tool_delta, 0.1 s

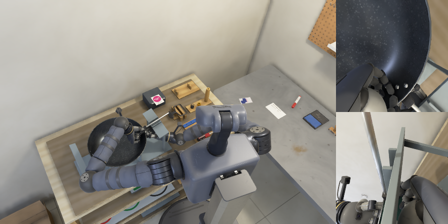R -110 1299 877, -77 -40 -49, -59 16 79, 0, tips 18 36 105, 19 54 108, 6 44 68, -10 41 60, -21 40 55. L -113 1299 875, 79 50 36, 50 -86 12, 0, tips 19 -34 106, 19 -53 107, 6 -44 67, -10 -41 60, -22 -41 55. Base. Camera 1478, 1 78 62, 100 -2 0

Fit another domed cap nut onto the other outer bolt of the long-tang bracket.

R500500501499500500500t500503499i501498499m500500500r500500500l501500501 L499502500501497444505t500503500i499496500r500500500l501500500 B500500500
